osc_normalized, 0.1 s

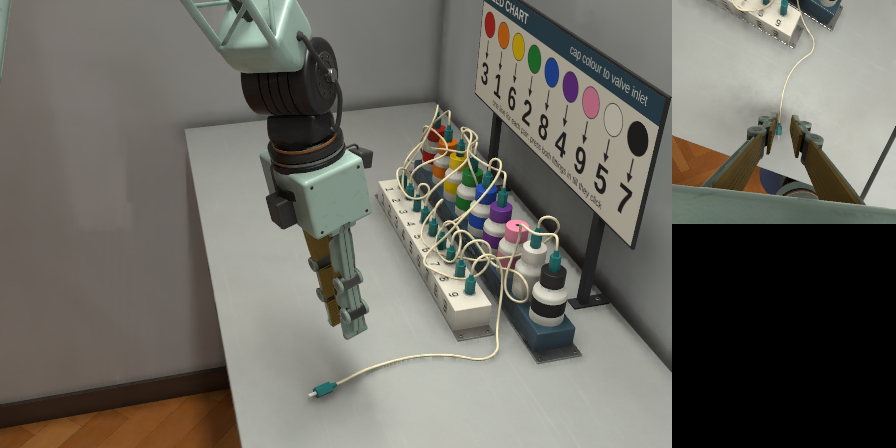R 363 -475 973, -6 -17 -98, -95 -29 11, 26. Base. Camera -421 -276 1630, 82 -20 -54, -24 -97 -1

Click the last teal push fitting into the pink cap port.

[-0.017, 0.035, -0.039, 0.107, -0.002, 0.025, 0.70, 0.000, 0.000, 0.000]
